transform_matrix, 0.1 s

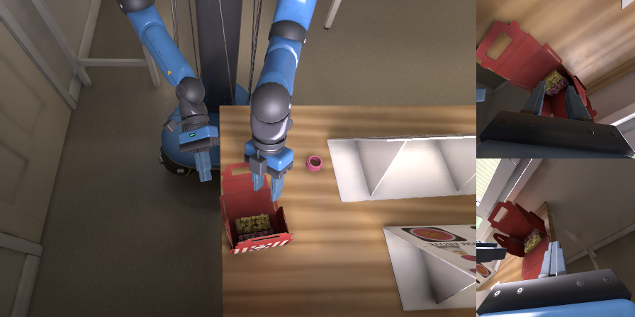R 530 -21 41, 91 20 -38, -4 -84 -53, 0. L 585 125 103, 43 8 -90, 60 72 35, 41. Base. Camera 819 20 746, -44 6 -90, 1 100 6
right matrix: 0.423 -0.040 0.905 0.530 -0.498 -0.845 0.195 -0.021 0.757 -0.533 -0.377 0.041; gripper: 0.000
left matrix: -0.672 0.599 0.435 0.585 0.690 0.719 0.076 0.125 -0.267 0.351 -0.897 0.103; gripper: 0.041
base: 0.000 0.000 0.000

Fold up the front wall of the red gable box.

right matrix: 0.424 -0.041 0.905 0.530 -0.499 -0.844 0.195 -0.022 0.756 -0.534 -0.378 0.041
left matrix: -0.366 0.818 0.443 0.587 0.925 0.370 0.081 0.141 -0.098 0.439 -0.893 0.119; gripper: 0.030
